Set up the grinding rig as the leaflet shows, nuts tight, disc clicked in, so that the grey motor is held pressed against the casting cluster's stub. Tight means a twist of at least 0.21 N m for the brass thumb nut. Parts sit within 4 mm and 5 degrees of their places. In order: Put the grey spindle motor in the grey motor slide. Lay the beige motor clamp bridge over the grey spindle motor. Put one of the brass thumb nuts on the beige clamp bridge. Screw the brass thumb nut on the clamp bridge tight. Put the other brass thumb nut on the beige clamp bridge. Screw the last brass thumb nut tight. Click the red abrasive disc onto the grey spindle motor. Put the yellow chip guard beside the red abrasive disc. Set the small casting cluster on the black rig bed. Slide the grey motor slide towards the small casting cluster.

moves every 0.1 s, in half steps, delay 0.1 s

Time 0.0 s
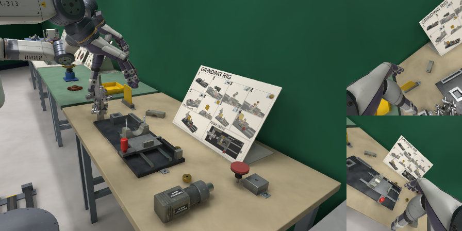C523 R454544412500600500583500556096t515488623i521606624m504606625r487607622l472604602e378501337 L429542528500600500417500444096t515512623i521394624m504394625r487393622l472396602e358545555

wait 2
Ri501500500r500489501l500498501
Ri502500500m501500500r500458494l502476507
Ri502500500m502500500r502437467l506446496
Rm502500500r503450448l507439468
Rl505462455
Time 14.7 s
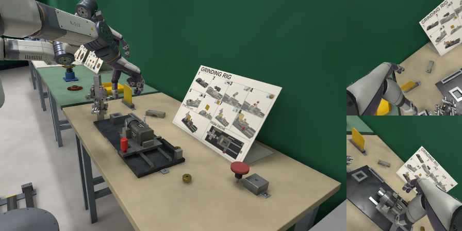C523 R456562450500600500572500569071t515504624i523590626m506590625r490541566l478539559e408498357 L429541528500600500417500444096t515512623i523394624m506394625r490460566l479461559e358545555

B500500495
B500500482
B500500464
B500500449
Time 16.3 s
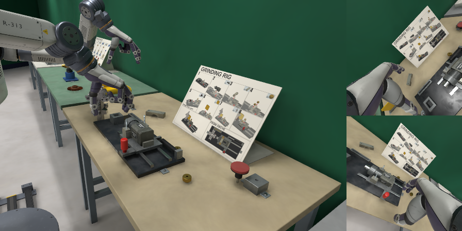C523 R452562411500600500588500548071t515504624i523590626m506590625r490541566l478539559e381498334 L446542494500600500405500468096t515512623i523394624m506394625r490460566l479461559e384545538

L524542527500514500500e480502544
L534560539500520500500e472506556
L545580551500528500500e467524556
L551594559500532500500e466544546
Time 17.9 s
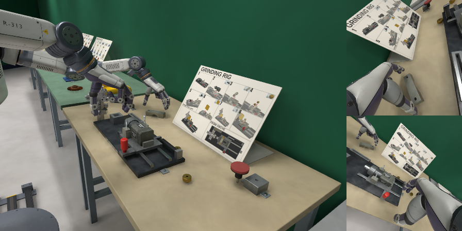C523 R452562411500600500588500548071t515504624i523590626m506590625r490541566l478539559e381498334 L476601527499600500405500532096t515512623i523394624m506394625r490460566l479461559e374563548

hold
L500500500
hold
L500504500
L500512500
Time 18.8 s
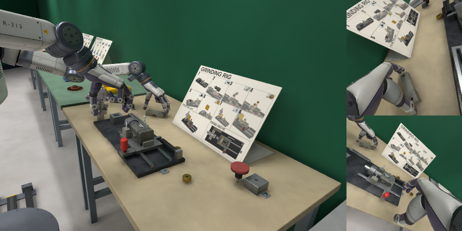C523 R452562411500600500588500548071t515504624i523590626m506590625r490541566l478539559e381498334 L476607527500600500405500532096t515512623i523394624m506394625r490460566l479461559e373565547

L500514500t500495501i500508501m500505500
L500508500
L500504500t500494501i500502501m500505500
Lt500498501m500505500
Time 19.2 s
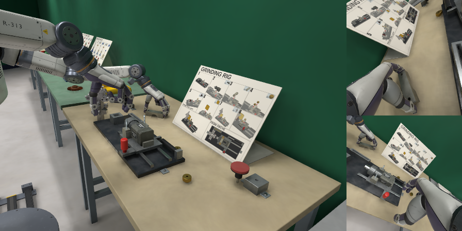C523 R452562411500600500588500548071t515504624i523590626m506590625r490541566l478539559e381498334 L476610527500600500405500532096t515509624i523399625m506398625r490460566l479461559e373567546

Lm500505500
Lt500488502i500508501m500504500
Lt501467503i500517503m500512501r500499498l500500498
Lt502450499i499524503m500521500r500500497l501500497
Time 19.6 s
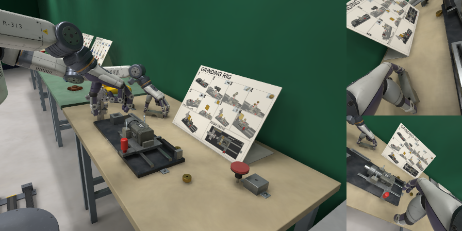C523 R452562411500600500588500548071t515504624i523590626m506590625r490541566l478539559e381498334 L476610527500600500405500532094t515509624i523399625m506400625r490460566l479461559e373567546

Lt502447497i499525503m500525499r500500497
Lt502449496i498526502r500500497l501499497
L502492499m499526498r500500497
L500482500r500500497l500500498
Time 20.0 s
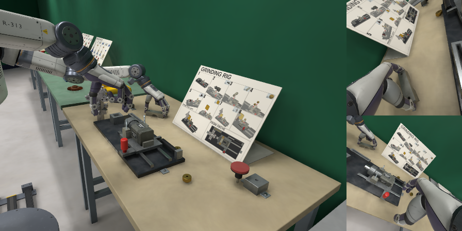C523 R452562411500600500588500548071t515504624i523590626m506590625r490541566l478539559e381498334 L476610527500600500405499532091t515505625i524399625m507399625r490460562l479460556e373567546

L498468501499500498500r500500497l500500498
L493462504499498498500
L480468507500494500500t503451497i499527503r500499498l500499498
L464478513500488500500
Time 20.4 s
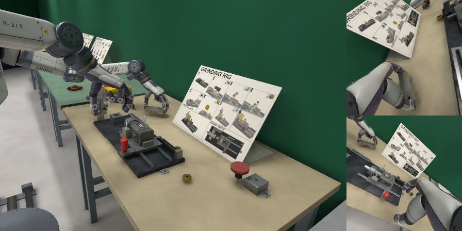C523 R452562411500600500588500548071t515504624i523590626m506590625r490541566l478539559e381498334 L475604527500600500405500531091t515505624i523399625m506399625r491460559l479460553e373566548

L446480518498482501500e454514554
L435476523498478501500r499499498l500499499e448512559
L436476521500478500500
L445478516500482500500
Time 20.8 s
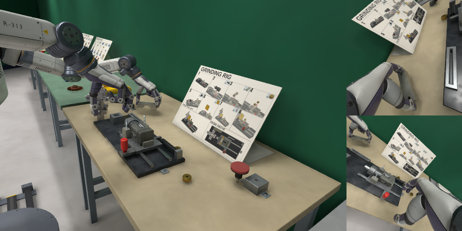C523 R452562411500600500588500548071t515504624i523590626m506590625r490541566l478539559e381498334 L464599531500600500402500519091t515505625i523399625m506399625r490459557l478459552e364568558

L462484512498488501500t502451497r500498499l500500499
L478490508500492503500
L490496504
hold
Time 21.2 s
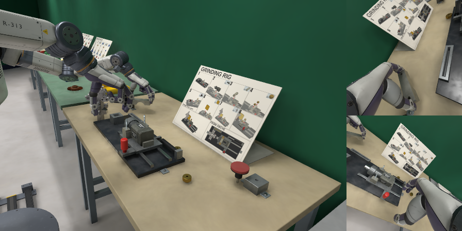C523 R452562411500600500588500548071t515504624i523590626m506590625r490541566l478539559e381498334 L457596534500600500401500510091t515505625i523399625m506399625r490457556l478458551e358570564

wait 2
R500498500 L500496500
R500488500e500486500 L500488500e498486501
R500474500e500472500 L500474500e498472501
R500462500e500462500 L500460500e498462501
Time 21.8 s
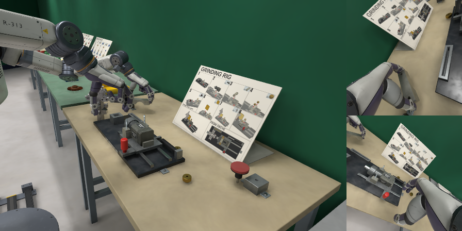C523 R452561411500600500588500548071t515504624i523590626m506590625r490541566l478539559e381497334 L456596534499600500401499510091t515505625i523399625m506399625r490457556l478458551e358568564

R497452500e499460498 L500450500e500458500
R500448500e497456500 L500446500e501454502
R500454500e498458501 L500452500e500456500
R500458500e500458500 L500458500t501451497e498458501
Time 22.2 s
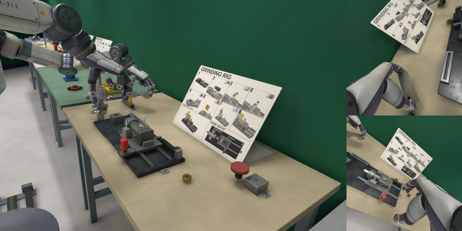C523 R452552411500600500588500548071t515504624i523590626m506590625r490541566l478539559e381489334 L456586534500600500401500510091t515505625i523399625m506399625r490457556l478458551e358560564

R500458500e500458500 L500458500e500458500
R499460498e500460500 L499460498e500460500
R499460498e500460500 L500458500e500460500
R500462500e500460500 L500460500e499460498
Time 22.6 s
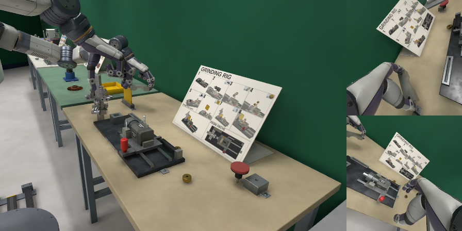C523 R452543411500600500588500548071t515504624i523590626m506590625r490541566l478539559e381480334 L456577534499600500401499510091t515505624i523399625m506399625r490457556l478458551e358551564

R500462500e501460502 L500460500e498460501
R500460500e500460500 L500460500e498460501
R500460500e500460500 L500460500e498460501
R500460500e500460500 L500460500e499460498
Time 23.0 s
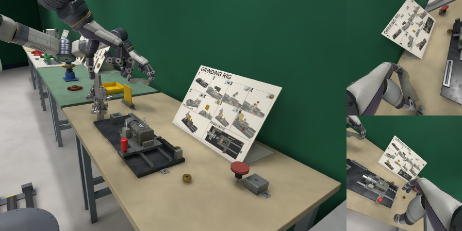C523 R452535411500600500588500548071t515504624i523590626m506590625r490541566l478539559e381472334 L456569534499600500401499510091t515505624i523399625m506399625r490457556l478458551e358543564

R500460500e500460500 L499458498e499460498
R498460501e500460500 L500458500e500460500
R498466501e502462499 L500464500e497462500
R499478498e503468500 L500478500e497470500
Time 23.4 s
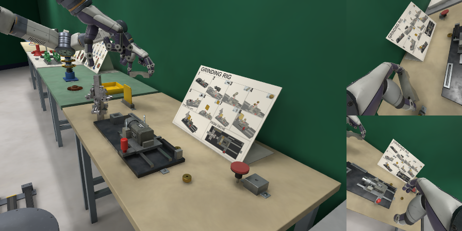C523 R452526411500600500588500548071t515504624i523590626m506590625r490541566l478539559e381463334 L456561534499600500401500510091t515505624i523399625m506399625r490457556l478458551e358534564

hold
hold
hold
R501498502
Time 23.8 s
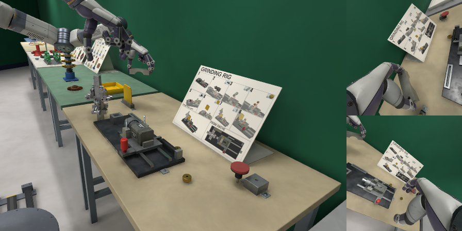C523 R452524411500600500588500548071t515504624i523590626m506590625r490541566l478539559e381459334 L456558534499600500401499510091t515505624i523399625m506399625r490457556l478458551e358531564

hold
hold
B501497500
L500498500 B502491500
